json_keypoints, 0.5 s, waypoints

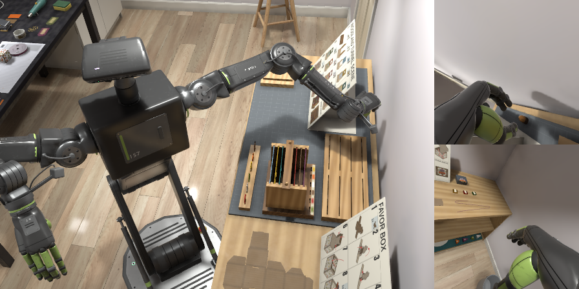R 373 -341 384, 0 0 -100, 100 0 0, 96, tips 15 -12 123, 21 106 124, 4 106 125, -13 107 122, -28 104 102. L 207 833 127, -32 33 -89, 9 -92 -38, 30, tips 15 -24 124, 24 -69 125, 6 -69 126, -10 -40 66, -22 -39 60. Base. Camera 1057 -179 1332, -62 27 -74, 47 88 -7
{"right": {"points": [372.8, -341.4, 503.7, 314.7, -341.5, 383.7, 430.7, -341.5, 383.6], "thumb": [14.9, -12.1, 123.1], "index": [21.1, 105.6, 124.2], "middle": [3.9, 106.3, 125.3], "ring": [-12.5, 106.7, 121.6], "little": [-28.2, 104.4, 102.2]}, "left": {"points": [245.7, 793.4, 233.6, 209.1, 809.8, 117.7, 204.7, 856.2, 136.6], "thumb": [15.3, -24.1, 123.9], "index": [23.6, -69.3, 124.9], "middle": [6.3, -69.4, 125.8], "ring": [-10.0, -39.9, 65.9], "little": [-21.5, -39.3, 60.0]}, "base": [0.0, 0.0, 0.000]}

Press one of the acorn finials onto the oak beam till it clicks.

{"right": {"points": [372.7, -341.3, 503.8, 314.7, -341.2, 383.8, 430.7, -341.2, 383.8], "thumb": [14.9, -12.0, 123.1]}, "left": {"points": [185.5, 869.1, 175.8, 146.4, 869.6, 59.6, 139.7, 917.6, 72.9], "thumb": [15.4, -23.9, 123.9], "ring": [-10.0, -40.0, 65.7], "little": [-21.3, -39.3, 60.1]}}
